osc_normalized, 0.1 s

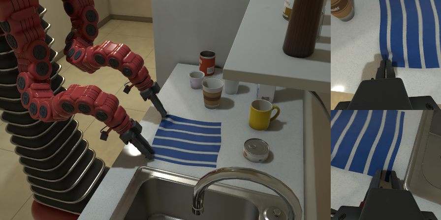R 590 -254 926, 53 14 -84, 26 -97 0, 24. L 568 -45 948, 45 8 -89, 17 -99 0, 2. Camera 931 -994 1703, -28 76 -59, 95 32 -4

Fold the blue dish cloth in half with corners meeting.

[0.000, 0.000, 0.000, 0.000, 0.000, 0.000, 0.41, 0.000, 0.000, 0.000, 0.000, 0.000, 0.000, 0.94]
